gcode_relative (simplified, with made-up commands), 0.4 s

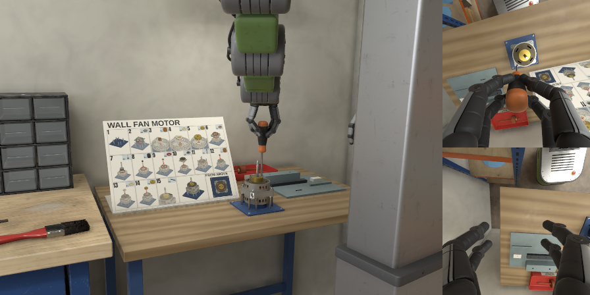R 380 -508 206, 0 1 -100, 5 100 1, 90, tips 18 -53 146, 18 53 147, -18 53 147, -18 -53 147. L 529 -180 234, 0 -1 -100, 39 92 -1, 7, tips 18 12 145, 18 -11 145, -18 -10 145, -18 12 145. Base. Camera -458 600 423, 83 -52 -19, -53 -85 1

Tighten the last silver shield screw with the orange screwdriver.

T1 G91 G1 X0.0 Y0.0 Z0.0 A0.0 B0.0 C0.0 S91.2
T2 G91 G1 X-0.9 Y-0.4 Z0.5 A0.0 B0.1 C-34.3 S0.0
